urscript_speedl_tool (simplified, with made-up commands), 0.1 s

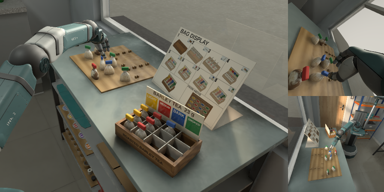R -166 509 1087, 23 94 24, 3 -26 97, 32, tips 15 24 125, 21 71 125, 4 70 125. Base. Camera 642, 3 57 82, 100 -5 0

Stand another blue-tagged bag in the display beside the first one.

speedl(in_tool([0.001, -0.002, 0.003, 0.00, 0.00, 0.00]), a=5)
rq_move(170)
set_thumb([0.000, 0.000, 0.000])
set_index([0.000, 0.000, 0.000])
set_middle([0.000, 0.000, 0.000])
set_base([0.000, 0.000, 0.00])
